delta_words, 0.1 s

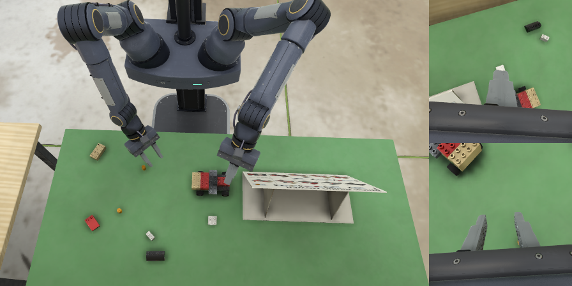R -190 1108 466, 37 85 -37, -70 0 -71, 39. L 70 921 324, -26 81 -53, -90 0 44, 0. Base. Camera 1214, 3 90 44, 100 -3 0

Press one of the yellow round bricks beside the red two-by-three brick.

R left 38 down 17 away 10 cw 8 L right 0 B500500500
